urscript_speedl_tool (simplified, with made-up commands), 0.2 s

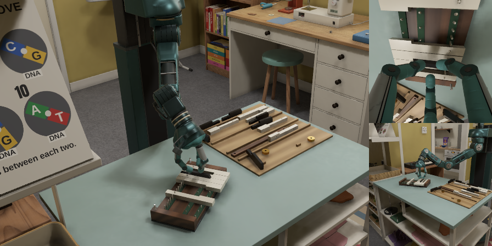R -8 760 1128, 16 99 0, -62 10 78, 24, tips 0 -20 152, 18 10 152, -18 10 153. Base. Camera 836, -3 47 88, 100 6 0

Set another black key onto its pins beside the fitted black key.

speedl(in_tool([-0.013, -0.004, -0.083, 0.00, 0.00, 0.00]), a=5)
rq_move(214)
set_thumb([0.000, 0.000, 0.000])
set_index([0.000, 0.000, 0.000])
set_middle([0.000, 0.000, 0.000])
set_base([0.000, 0.000, 0.00])
